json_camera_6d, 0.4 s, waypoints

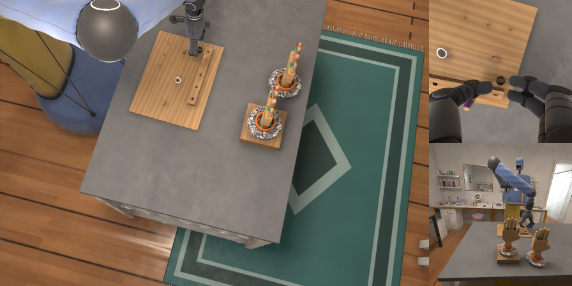R -66 -367 1438, -1 29 96, 13 -95 29, 26, tips 0 -25 159, 15 24 160, -15 24 160. Base. Camera 2147, 1 -29 -96
{"arm": {"position": [-0.066, -0.367, 1.438], "rotation": [-0.992, -0.125, 0.029, 0.128, -0.949, 0.288], "gripper": 0.026, "thumb": [0.000, -0.025, 0.159], "index": [0.015, 0.024, 0.160], "middle": [-0.015, 0.024, 0.160]}, "base": [0.000, 0.000, 0.000]}

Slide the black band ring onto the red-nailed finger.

{"arm": {"position": [-0.064, -0.353, 1.485], "rotation": [-0.992, -0.125, 0.029, 0.128, -0.949, 0.288], "gripper": 0.026, "thumb": [0.000, -0.025, 0.159], "index": [0.015, 0.024, 0.160], "middle": [-0.015, 0.024, 0.160]}, "base": [0.000, 0.000, 0.000]}
